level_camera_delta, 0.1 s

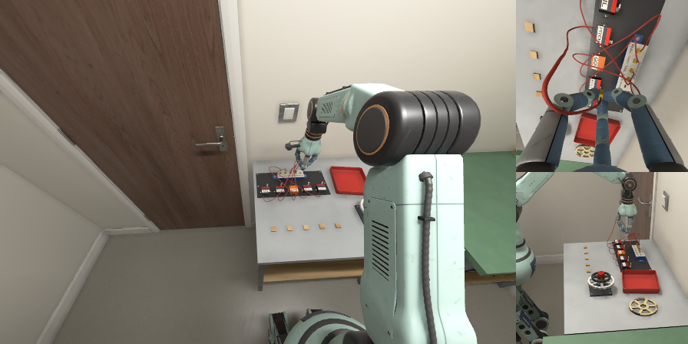R 195 527 520, -4 100 -2, 27 3 96, 3, tips 0 -11 146, 7 5 145, -7 5 146. Base. Camera 688, 0 74 68, 100 0 0

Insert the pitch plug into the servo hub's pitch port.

R516506548501505500497t500508496i491494494m510493494
